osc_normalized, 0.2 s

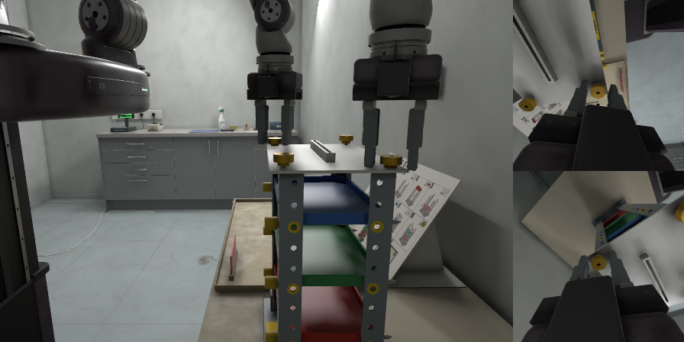R 528 -130 370, 0 0 -100, -90 43 0, 40. L 390 100 373, 0 0 -100, -92 40 1, 39. Base. Camera 358 -565 444, -1 98 -20, 100 0 -1

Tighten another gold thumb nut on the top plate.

[-0.002, 0.000, 0.019, -0.005, -0.003, 0.153, 0.15, -0.001, 0.001, 0.017, 0.000, 0.003, 0.156, 0.17, 0.000, 0.000, 0.000]
